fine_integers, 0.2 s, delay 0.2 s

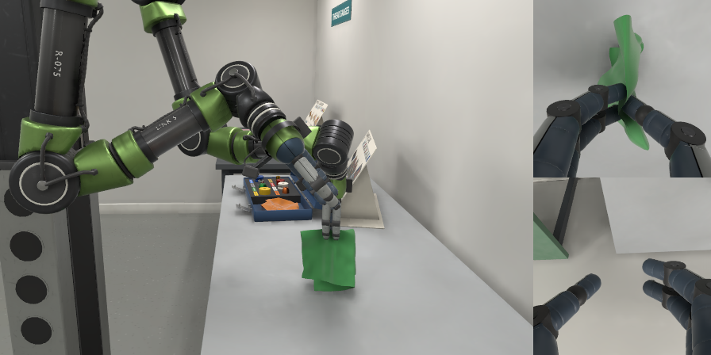R 453 -234 1133, 64 0 -77, -6 100 -6, 39, tips 0 -29 146, 12 27 147, -12 27 147. L 502 56 961, 0 0 -100, 19 98 0, 0, tips 0 7 145, 12 -4 147, -12 -5 146. Base. Camera 355 -984 1351, -1 97 -24, 100 1 1
45257,-23395,113339,-979,24415,-416,3941,0,-2917,14582,1152,2745,14671,-1152,2722,14709,50151,5591,96106,3056,31263,-61,0,0,720,14519,1152,-375,14695,-1151,-455,14635,0,0,0

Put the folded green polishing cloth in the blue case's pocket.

45248,-23367,113347,-976,24415,-422,3960,0,-2942,14572,1151,2715,14665,-1152,2733,14704,48317,12215,99370,3225,31252,-26,0,0,-1408,13289,1152,1474,13727,-1152,1097,13810,3,12,1
